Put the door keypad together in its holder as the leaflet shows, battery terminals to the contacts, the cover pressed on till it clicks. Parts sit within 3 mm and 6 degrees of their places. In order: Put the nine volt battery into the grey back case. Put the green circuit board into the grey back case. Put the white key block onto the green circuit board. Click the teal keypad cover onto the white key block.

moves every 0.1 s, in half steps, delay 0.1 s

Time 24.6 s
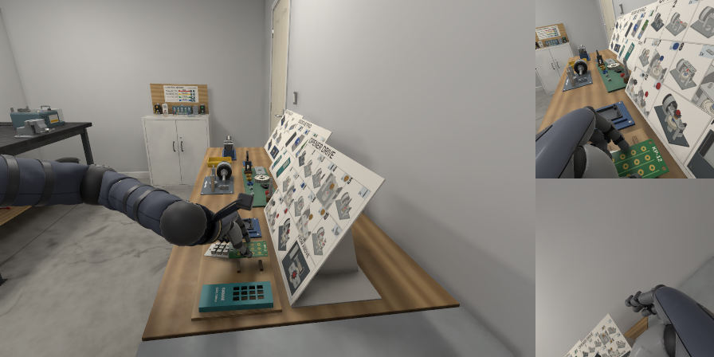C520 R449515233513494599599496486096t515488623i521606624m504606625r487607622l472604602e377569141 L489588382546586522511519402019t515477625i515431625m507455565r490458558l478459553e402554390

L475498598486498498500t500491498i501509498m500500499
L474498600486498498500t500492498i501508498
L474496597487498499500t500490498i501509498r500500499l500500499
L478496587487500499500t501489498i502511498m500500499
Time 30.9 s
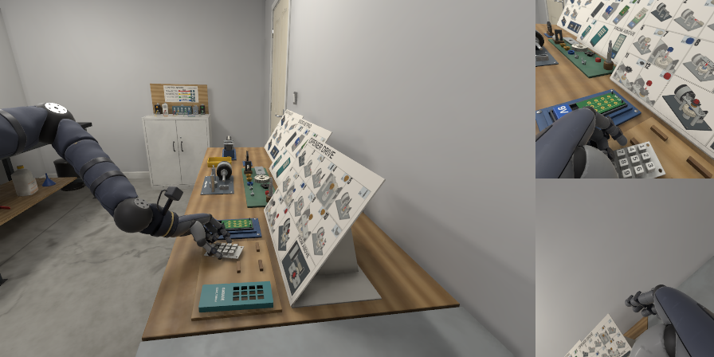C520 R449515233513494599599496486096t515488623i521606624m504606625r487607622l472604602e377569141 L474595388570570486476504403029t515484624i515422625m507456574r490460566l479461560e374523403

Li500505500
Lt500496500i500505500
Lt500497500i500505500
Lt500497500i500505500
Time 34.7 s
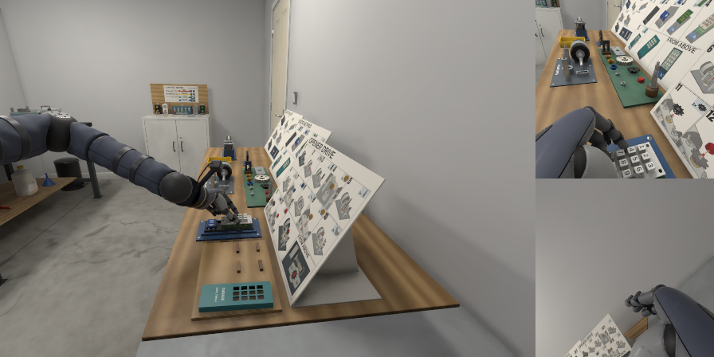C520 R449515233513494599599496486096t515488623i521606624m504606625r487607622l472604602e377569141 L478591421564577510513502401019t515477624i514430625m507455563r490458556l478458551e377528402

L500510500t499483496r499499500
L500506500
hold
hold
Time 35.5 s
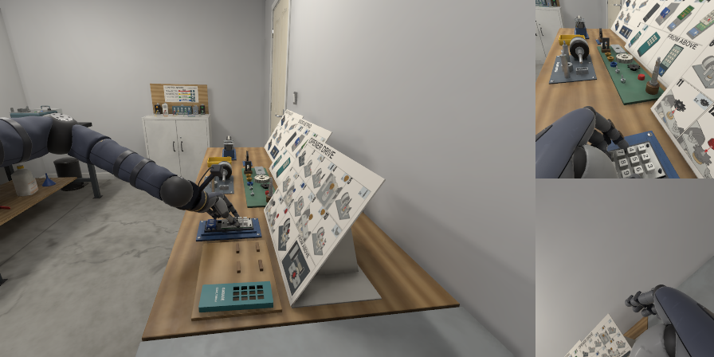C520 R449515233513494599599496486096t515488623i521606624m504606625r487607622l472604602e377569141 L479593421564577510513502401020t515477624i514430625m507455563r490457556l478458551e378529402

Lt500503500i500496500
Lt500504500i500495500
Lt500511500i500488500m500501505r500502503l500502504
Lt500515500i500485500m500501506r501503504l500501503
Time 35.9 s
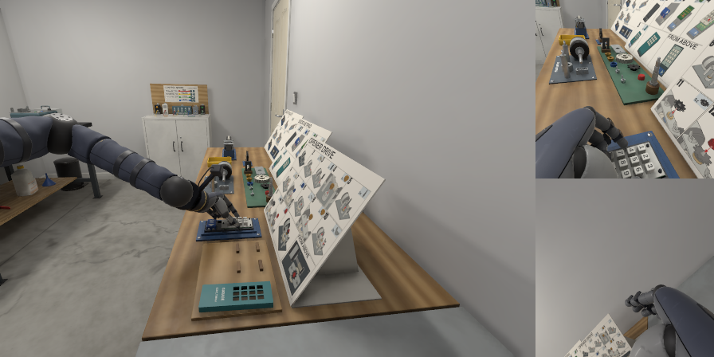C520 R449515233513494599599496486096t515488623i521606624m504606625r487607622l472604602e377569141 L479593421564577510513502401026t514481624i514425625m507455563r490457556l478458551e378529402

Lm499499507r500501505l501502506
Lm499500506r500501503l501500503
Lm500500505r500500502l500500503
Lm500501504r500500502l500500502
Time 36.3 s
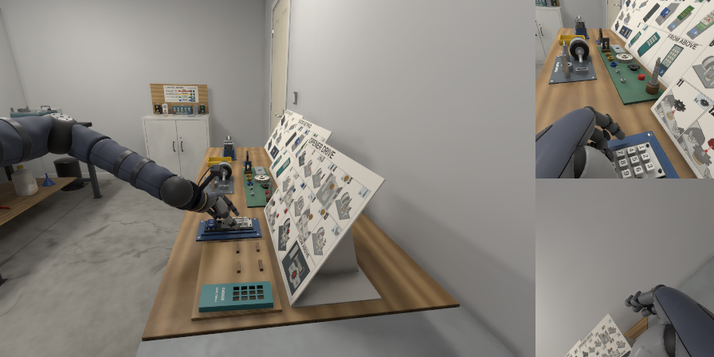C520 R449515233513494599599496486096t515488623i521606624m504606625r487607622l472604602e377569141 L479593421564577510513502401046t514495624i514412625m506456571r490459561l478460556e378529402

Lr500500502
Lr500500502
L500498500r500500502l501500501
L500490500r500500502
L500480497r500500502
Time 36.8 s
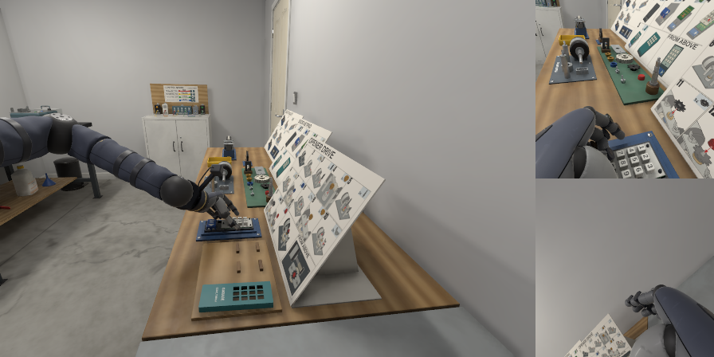C520 R449515233513494599599496486096t515488623i521606624m504606625r487607622l472604602e377569141 L479593421564577510513502401046t515495624i514412625m506456574r490460564l479460558e378529402

L501466490502502501500l500501501
L503458479
L504468453499500504500
L508486424498500509500
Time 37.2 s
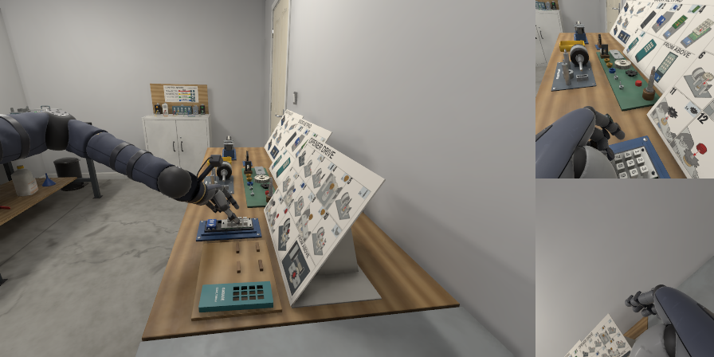C520 R449515233513494599599496486096t515488623i521606624m504606625r487607622l472604602e377569141 L479586417563577510512503401046t515495624i514412625m506456574r490460566l479461560e377526402

L513498403498500511500
L514502390498500511500
L513502384497502513500
L512502383497502513500
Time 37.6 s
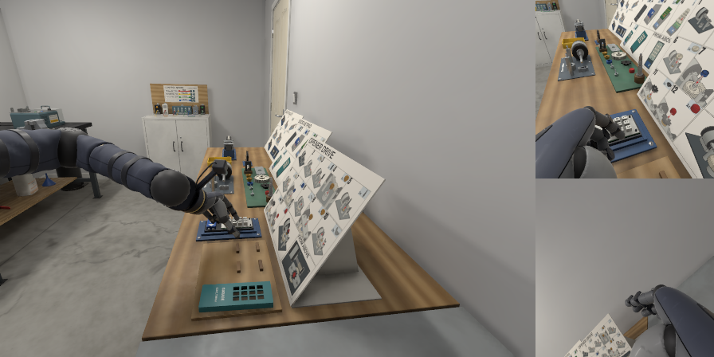C520 R449515233513494599599496486096t515488623i521606624m504606625r487607622l472604602e377569141 L481585395556582508512502401046t515495624i514412625m506456574r490460566l478461560e384536401

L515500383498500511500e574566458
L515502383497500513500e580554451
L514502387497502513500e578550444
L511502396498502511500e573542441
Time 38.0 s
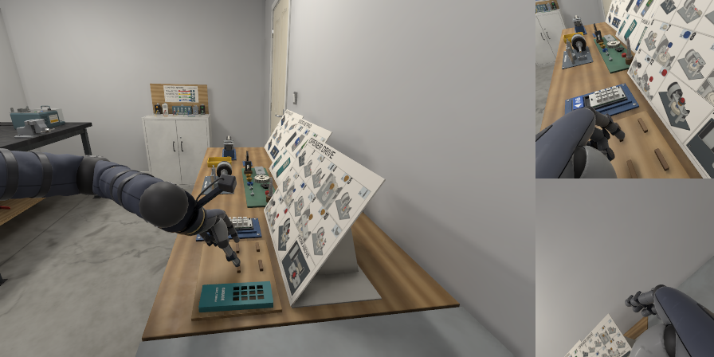C520 R449515233513494599599496486096t515488623i521606624m504606625r487607622l472604602e377569141 L484585369548588506511500401046t515495624i514412625m506456574r490460566l478461560e400550392

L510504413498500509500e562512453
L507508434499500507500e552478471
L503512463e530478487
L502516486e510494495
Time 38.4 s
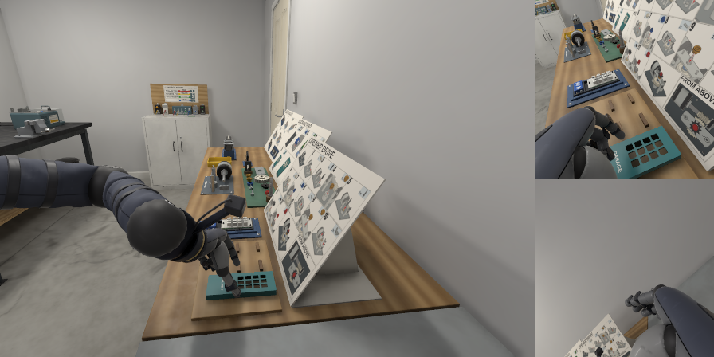C520 R449515233513494599599496486096t515488623i521606624m504606625r487607622l472604602e377569141 L486587352543590505510501401046t515495624i514412625m506456574r490460566l478461560e414553382

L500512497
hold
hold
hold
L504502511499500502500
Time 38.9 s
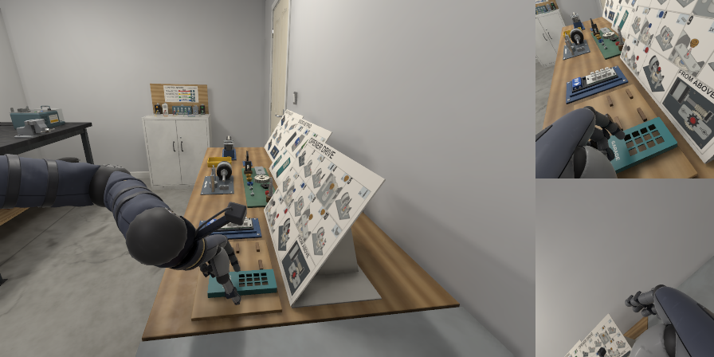C520 R449515233513494599599496486096t515488623i521606624m504606625r487607622l472604602e377569141 L486589351542590505510500401046t515495624i514412625m506456574r490460566l478461560e415553381

L507504525
L511508539500498500500
L515512547500496500500
L512520535
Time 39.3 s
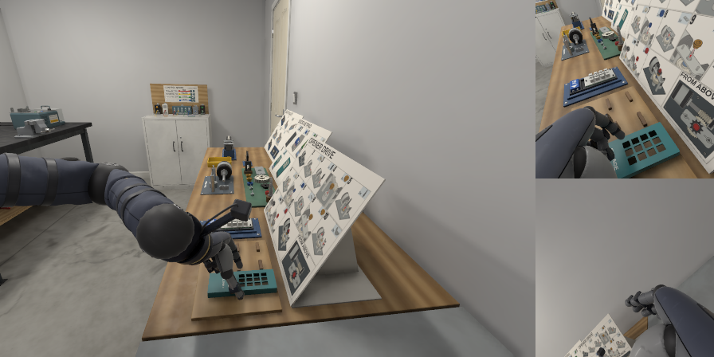C520 R449515233513494599599496486096t515488623i521606624m504606625r487607622l472604602e377568141 L488590356542591504511500401046t515495624i514412625m506456574r490460566l478461560e413552383

L504526514
L500526503
L500520500
hold
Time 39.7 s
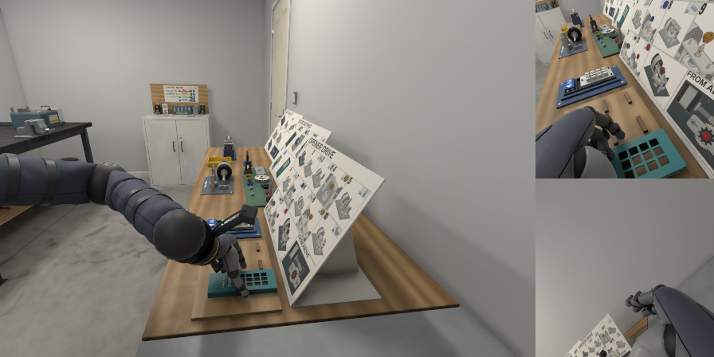C520 R449515233513494599599496486096t515488623i521606624m504606625r487607622l472604602e377568141 L489595361541591505512500401046t515495624i514412625m506456574r490460566l478461560e411553384

hold
hold
Lt501494500i501505500
hold
L500500500
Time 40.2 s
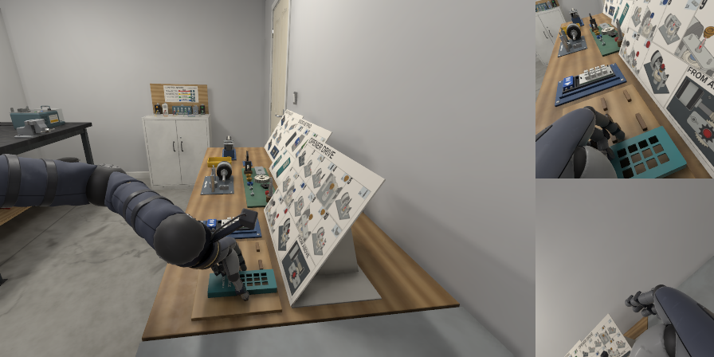C520 R449515233513494599599496486096t515488623i521606624m504606625r487607622l472604602e377568141 L489596360542591505512500401045t515495624i515412625m506456574r490460566l478461560e411553384

Lt500495500i500505500
Lt500495500i500505500
Li500505500
Lt500496500i500505500
Lt501485499i501516498m500500498r500500498l501499498
Lt502474496i503526495m500500497r500500497
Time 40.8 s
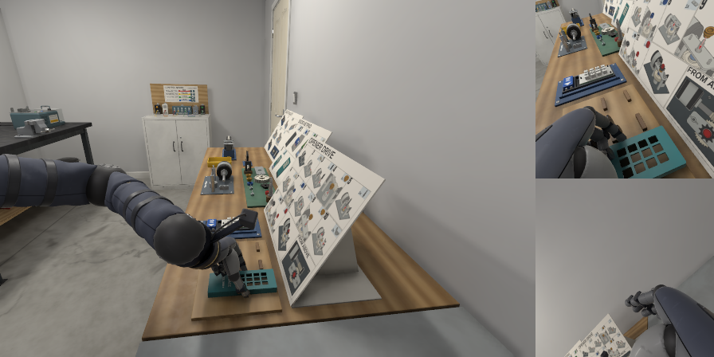C520 R449515233513494599599496486096t515488623i521606624m504606625r487607622l472604602e377569141 L489596360542591505512500401036t515488624i515419626m506456574r490460566l478461560e411553384

Lt502471495i503528494m500500497l501500497
L500496500t502469493i503529493m500500497r500500497l501500497
L500490500m500500497r500500497
L500480500m500500497l500500498
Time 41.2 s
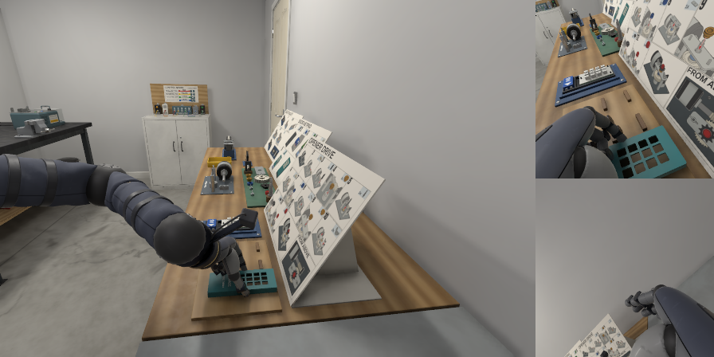C520 R449515233513494599599496486096t515488623i521606624m504606625r487607622l472604602e377569141 L489596360542591505512500401033t515487624i515420625m506456570r490460562l479461556e411553384

L500470500i503530493m500500497r500500497l500500498
L500468500
L498476499m500500497r500499497l500499498
L498486499
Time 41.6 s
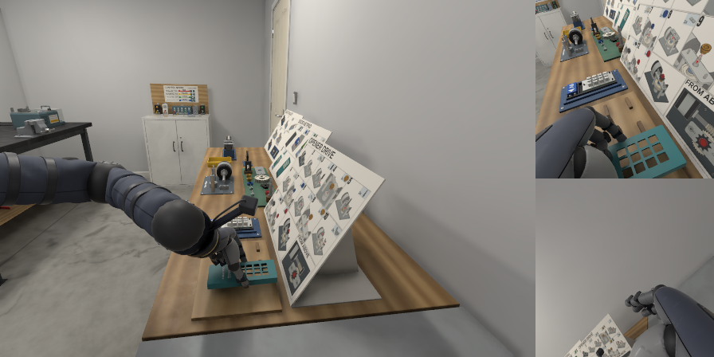C520 R449515233513494599599496486096t515488623i521606624m504606625r487607622l472604602e377569141 L489590360542591505512500401033t515487624i515420625m506456567r490460559l479461554e412552384

L500494500m500500497r500499498l500499498
hold
hold
L498500511m500499499r499499499l500499499
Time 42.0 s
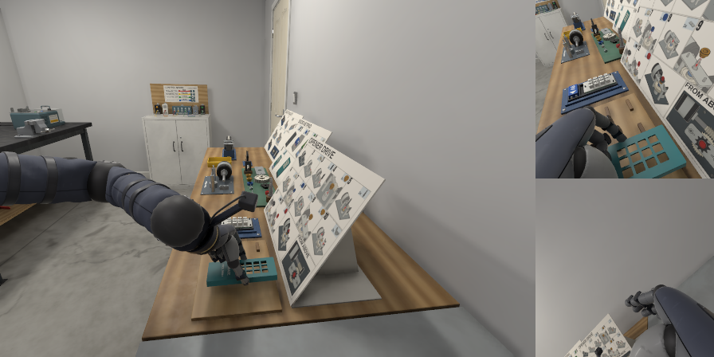C520 R449515233513494599599496486096t515488623i521606624m504606625r487607622l472604602e377569141 L489589360542591505512500401033t515487624i515420625m506456564r490459557l479459552e412551384

L496498523
L490498542
L484498563499500502500r500498499e463472534
L480496584e446462543
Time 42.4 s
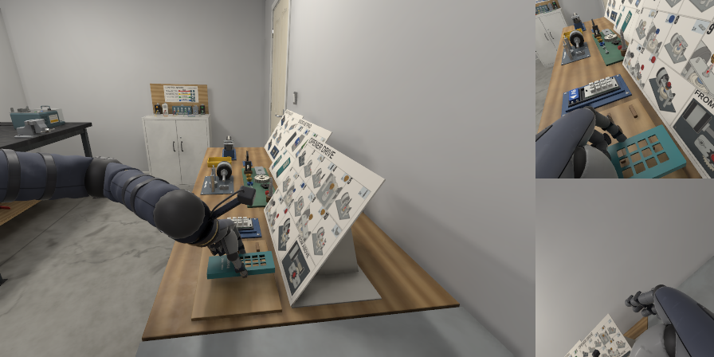C520 R449515233513494599599496486096t515488623i521606624m504606625r487607622l472604602e377568141 L488588367541591505512500401034t515487624i515420625m506455563r490458556l478458551e409550387

L475494598
L473496604500500503500
L475494605
L476494607499500502500
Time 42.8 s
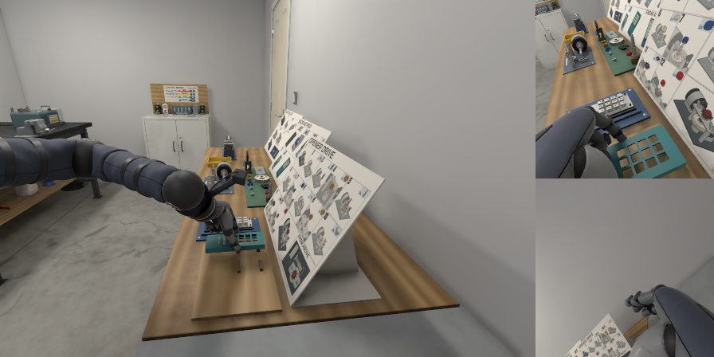C520 R449515233513494599599496486096t515488623i521606624m504606625r487607622l472604602e377568141 L482588389540592504512499401034t515487624i515420625m506455563r490457556l478458551e396541396

L476494607499498502500
L477494599
L479496588
L483502568499500502500
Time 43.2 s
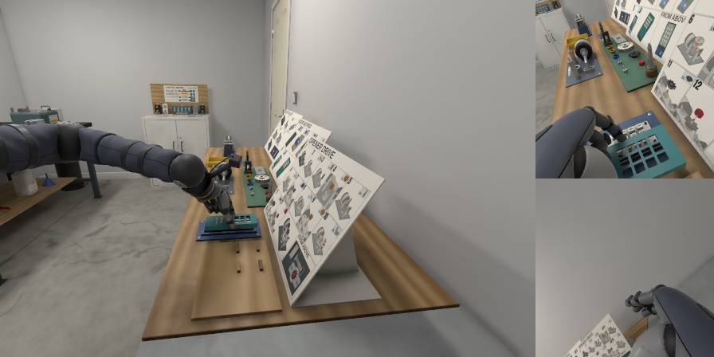C520 R449515233513494599599496486096t515488623i521606624m504606625r487607622l472604602e377568141 L477587411539592504513499401034t515487624i515420625m506455563r490457556l478458551e384533401

L488510548
L495516524
L496518507
L498512499
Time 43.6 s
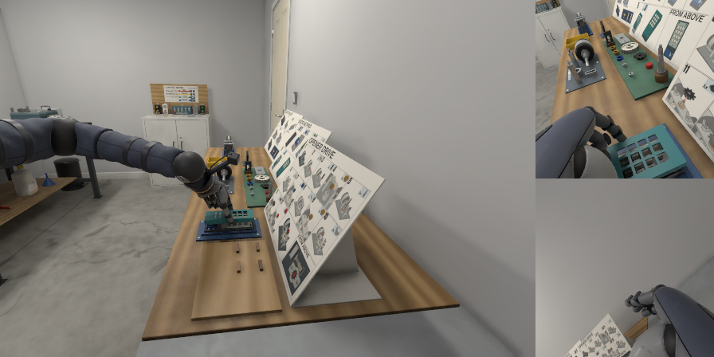C520 R449515233513494599599496486096t515488623i521606624m504606625r487607622l472604602e377568141 L474589420539592503513498401034t515487624i515420625m506455563r490457556l478458551e380530402

hold
hold
hold
L501502498502500501500
L503506500502500504500
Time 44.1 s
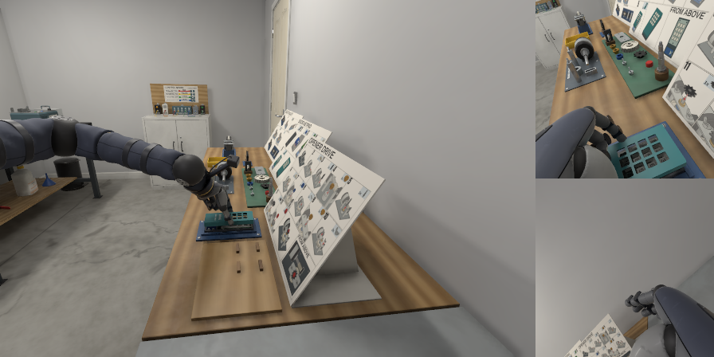C520 R449515233513494599599496486096t515488623i521606624m504606625r487607622l472604602e377568141 L474590420538592503513498401034t515487624i515420625m506455563r490457556l478458551e380530402

L502510501
L500510500
L498510499
L500508500
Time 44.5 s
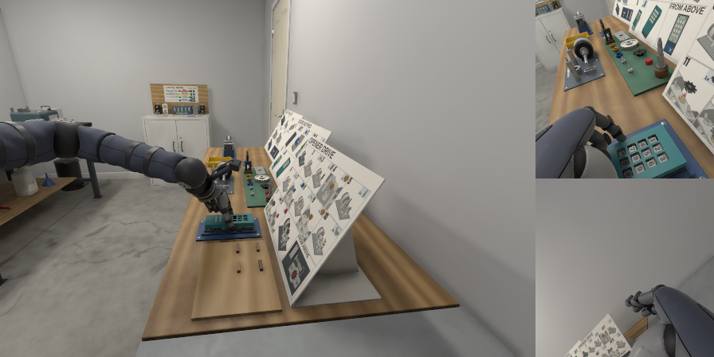C520 R449515233513494599599496486096t515488623i521606624m504606625r487607622l472604602e377568141 L474592420537593504513499401034t515487624i515420625m506455563r490457556l478458551e381531402

L500506500
hold
hold
L500506500
L500512500
